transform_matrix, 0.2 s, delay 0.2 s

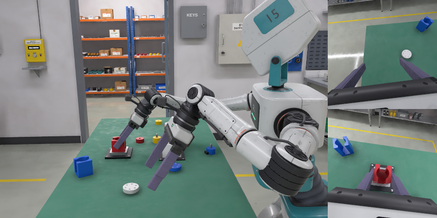R 705 -84 52, 60 10 -79, 16 -99 0, 56. L 472 353 130, 52 13 -84, 25 -97 0, 128. Base. Camera 310 1148 521, 15 -96 -24, -99 -15 -2
right matrix: 0.782 0.156 0.604 0.705 0.121 -0.988 0.099 -0.084 0.612 -0.005 -0.791 0.052; gripper: 0.056
left matrix: 0.815 0.251 0.523 0.472 0.211 -0.968 0.135 0.353 0.540 0.001 -0.842 0.130; gripper: 0.128
base: 0.000 0.000 0.000

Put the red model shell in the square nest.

right matrix: 0.782 0.156 0.603 0.705 0.121 -0.988 0.099 -0.084 0.611 -0.005 -0.792 0.049; gripper: 0.080
left matrix: 0.815 0.251 0.523 0.472 0.211 -0.968 0.135 0.353 0.540 0.001 -0.841 0.130
